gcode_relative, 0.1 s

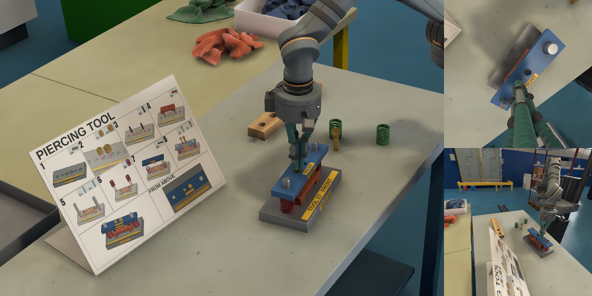R 424 349 117, 4 1 -100, -3 -100 -1, 2. Base. Camera -316 1513 1081, 53 -65 -55, -80 -59 -8

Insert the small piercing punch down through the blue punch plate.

G91 G1 X0.5 Y-1.0 Z10.0 A0.0 B0.0 C0.0 S0.4
